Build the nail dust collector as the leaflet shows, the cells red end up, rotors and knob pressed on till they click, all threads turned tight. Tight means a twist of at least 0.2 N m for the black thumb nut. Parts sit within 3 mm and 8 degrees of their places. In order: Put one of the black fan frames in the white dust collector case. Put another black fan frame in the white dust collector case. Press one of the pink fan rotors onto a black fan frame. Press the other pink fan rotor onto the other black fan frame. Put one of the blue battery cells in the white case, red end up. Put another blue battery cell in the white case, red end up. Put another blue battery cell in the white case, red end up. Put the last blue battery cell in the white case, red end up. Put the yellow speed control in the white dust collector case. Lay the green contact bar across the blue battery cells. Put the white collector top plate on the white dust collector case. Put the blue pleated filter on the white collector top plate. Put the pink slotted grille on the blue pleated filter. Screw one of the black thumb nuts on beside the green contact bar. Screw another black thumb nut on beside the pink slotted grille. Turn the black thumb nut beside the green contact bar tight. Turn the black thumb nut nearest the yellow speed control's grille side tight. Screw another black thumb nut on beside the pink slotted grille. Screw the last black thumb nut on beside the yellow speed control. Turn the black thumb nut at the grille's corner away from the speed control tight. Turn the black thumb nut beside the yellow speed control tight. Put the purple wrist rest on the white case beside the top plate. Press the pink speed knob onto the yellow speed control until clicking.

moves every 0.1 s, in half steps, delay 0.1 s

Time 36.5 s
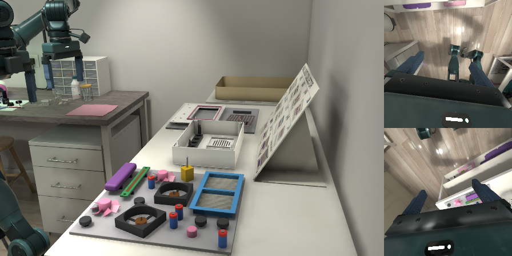C518 R391554464500600500547500588110e341511409 L402554533499600500452499412110e386490605

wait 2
L503500503500496500500
L506498508498492499500
L511498515500488497500e490504512
L516498521500484497500e484502516
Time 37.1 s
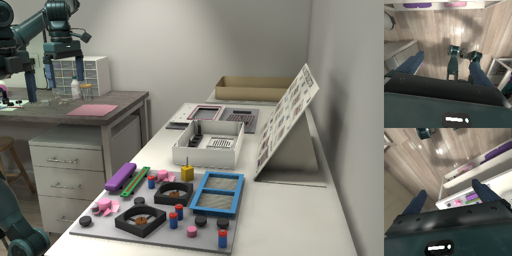C518 R391554464500600500547500588110e341511409 L403553534500600499457499410110e385491606

L521498525500478497500e483504520
L521498531497474497500e481510526
L523500535497470497500e479512529
L526500540495466496500e476516529
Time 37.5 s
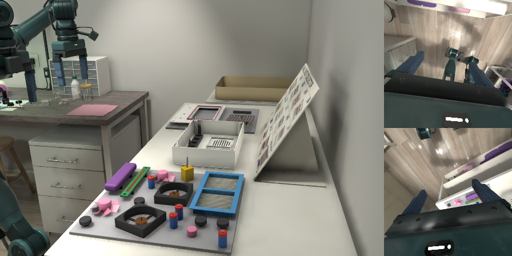C518 R391554464500600500547500588110e341511409 L408553540502600498474498404110e381493611

L527502543494462498500e475522534
L525506545493460499500e475526534
L523510545494460501500e476530532
L521514544494458501500e477534530
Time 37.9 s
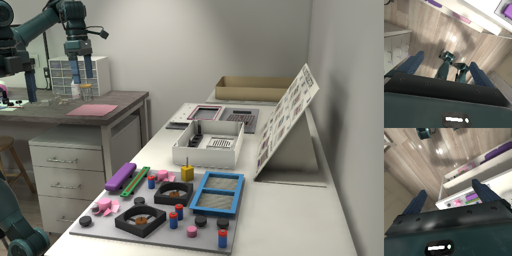C518 R391554464500600500547500588110e341511409 L413555549504600494502494400110e375499618

L519518542493458502500e480540530
L518522538492458504500
L516528534491458505500e488550524
L515532526491460508500e493552520
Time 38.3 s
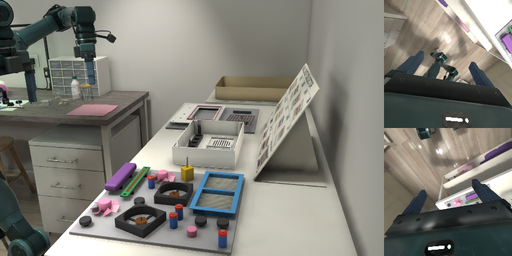C518 R391554464500600500547500588110e341511409 L417559557503599489532488406110e372508624

L512536517492462509500e501554514
L511538509492464509500e505554509
L510540503494468511500e513554503
L509538495497470510500e518552500
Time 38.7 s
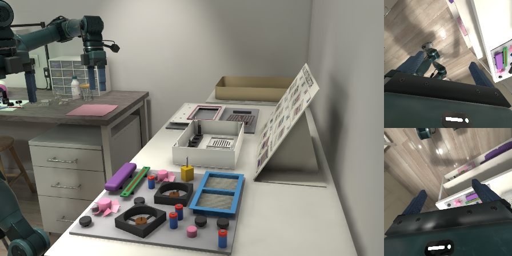C518 R391554464500600500547500588110e341511409 L419567559500599484556487418110e373519627

L509538486498474509500e522544495
L508536481498476509500e526538491
L509534479501478508500
L509530476504480508500
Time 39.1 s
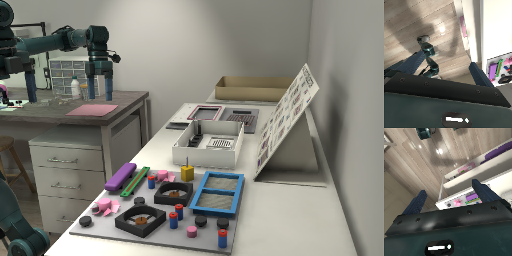C518 R391554464500600500547500588110e341511409 L421574555496598483570490429110e378528625

Re499500502 L509528474506482505500e532524480
L509522474506484502500e532516480
Re500502500 L510518475507486501500e531506479
L509518479509488502500e532506477
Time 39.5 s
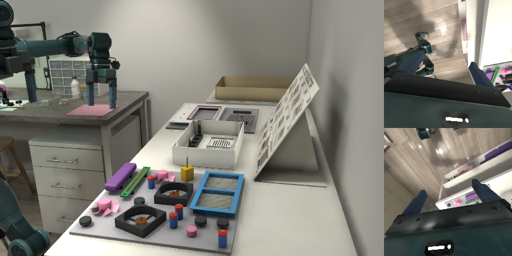C518 R391554464500600500547500588110e341511409 L423579549495599487578496438110e385532620

L511510481508488499500e529500480
L510510485510490498500e528496479
L512506486510492498500e525496479
L509504489508492496500e521494484
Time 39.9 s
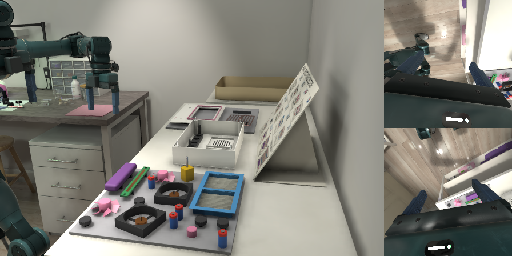C518 R391554464500600500547500588110e341511409 L425581546497600494582499443110e390532616

L508504491507492498500e516494487
L508502494505494497500e513494490
L505502497505496497500e512494492
L504500498504498498500
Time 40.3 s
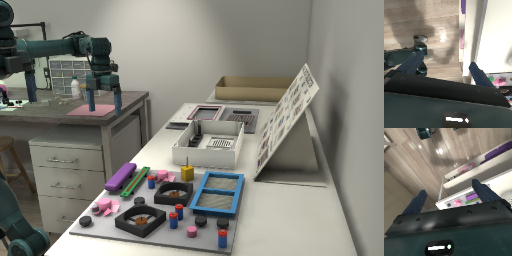C518 R391554464500600500547500588110e341511409 L427582545499600499585500447110e393530613

L501500498503498500500
L501500498
hold
hold
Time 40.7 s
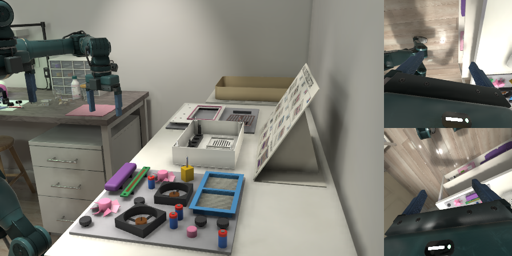C518 R391554464500600500547500588110e341511409 L427582544500600500585500448110e393530612

hold
B504503505
B512508515
B522514528
B532520539
B540526549
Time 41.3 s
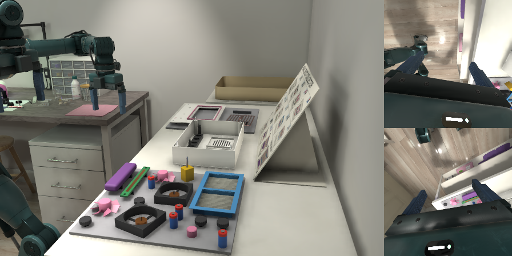C518 R401554470500600500542500591110e358511413 L432581552500600500588500453110e396530620

B546531558
B550535565
B554537570
B556539572
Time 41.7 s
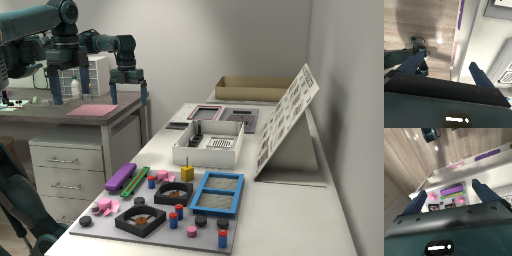C518 R430554491500600500526500597110e400511429 L447582577500600500595500469110e399530639

B557540573
B556539572
B553537568
B549534563
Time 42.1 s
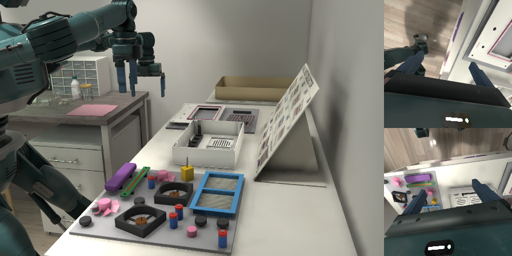C518 R461554523500600500505500600110e444511456 L459582611500600500599500489110e399530661

B543529555
B535524546
B527518535
B519512524
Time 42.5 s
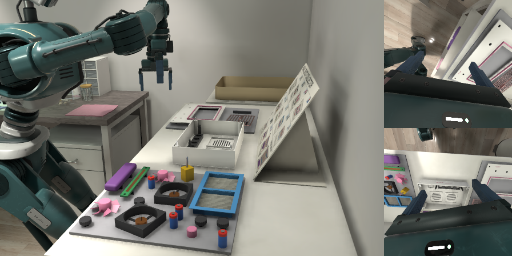C518 R478554550500600500490500599110e469511479 L463582637500600500600500505110e397530676

B510506512
hold
hold
hold
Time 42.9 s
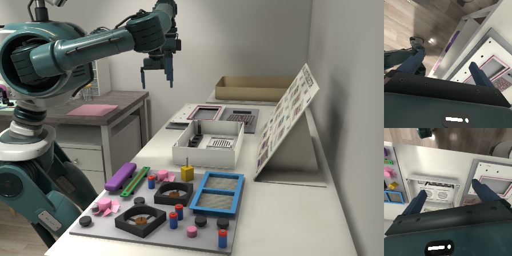C518 R481554556500600500487500599110e473511483 L463582642500600500600500508110e396530678

hold
hold
hold
R502508478500502500500
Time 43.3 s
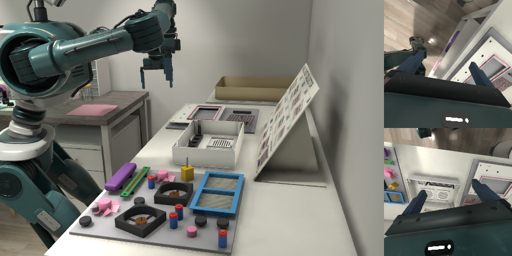C518 R481554556500600500487500599110e473511482 L463582642500600500600500508110e396530678

R504518454500504500500
R507528425500508500500
R509534408500510500477
R508538397500510500500
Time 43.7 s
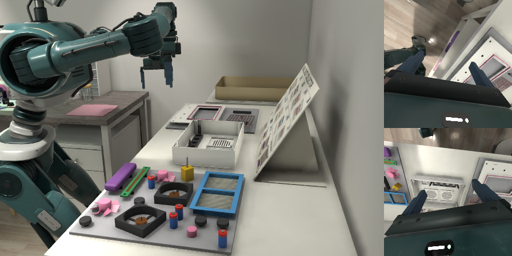C518 R482558545500600500491500600110e471515469 L463582642500600500600500508110e396530678

R509540396500510500500
R510540394500510500500
R510540394499510502500
R509540396499510502500e451520415
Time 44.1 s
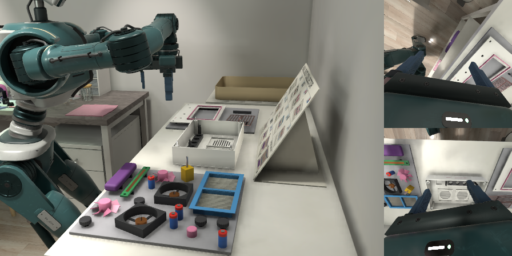C518 R484567523500600501498499600087e464522448 L463582642500600500600500508110e396530678

R508540397499510502500e444518417
R509540396498510499500e439522420
R507540394498510499500e435522428
R509538396500510500500e431518432
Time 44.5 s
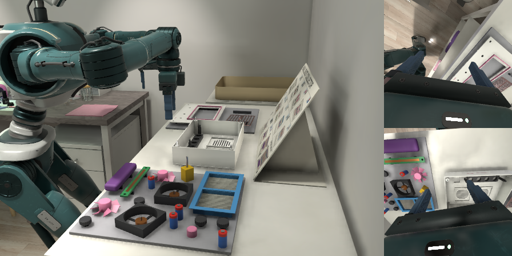C518 R485575501500600500505500600087e451526432 L463582642500600500600500508110e396530678

R509538396500510500500
R510540394499510502500
R510542394499510502500
R509540396500510500500
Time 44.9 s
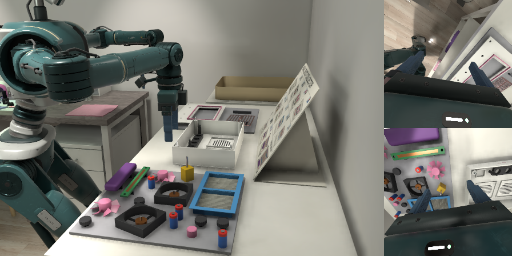C518 R487583479499600500512500599087e437529421 L463582642500600500600500508110e396530678

R508542397498510499500
R508548400498510499500
R507552410500508500500
R506550437500506500500
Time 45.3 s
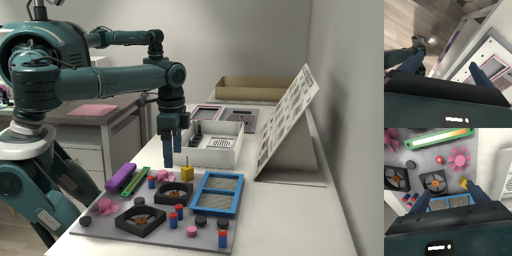C518 R489593458500600500519500598087e426531415 L463582642500600500600500508110e396530678

R504544464
R502526486498502499500
R501508496
hold
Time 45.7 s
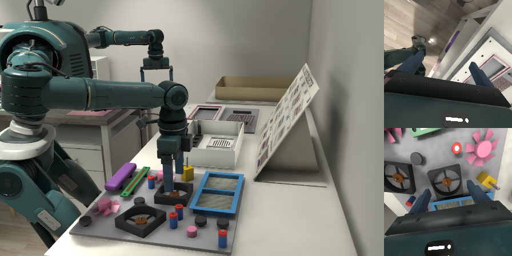C518 R489600451500600500521500598087e424532415 L463582642500600500600500508110e396530678

hold
R498518499
R497534497
R497540497
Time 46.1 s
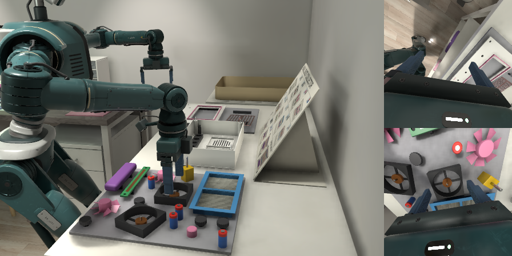C518 R489604451500600500521500598087e425533415 L463582642500600500600500508110e396530678

R498532499
R500520500
hold
hold
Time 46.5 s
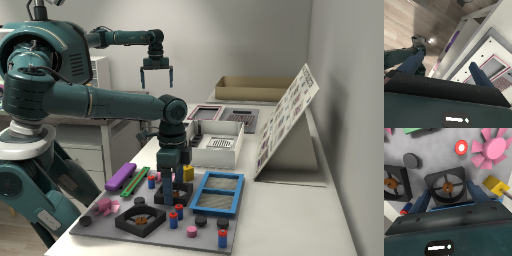C518 R489608450500600500521500598087e425534415 L463582642500600500600500508110e396530678

R500500500500500500460
R500500500500500500460
R500500500500500500460
R500500500500500500490
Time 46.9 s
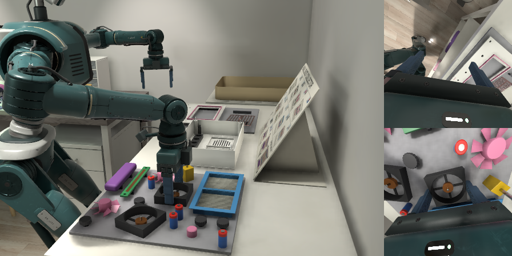C518 R489608450500600500521500598079e425534415 L463582642500600500600500508110e396530678

R500500500500500500490
R500500500500500500490
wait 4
R500480500
R500456500
R502424507
R504410517
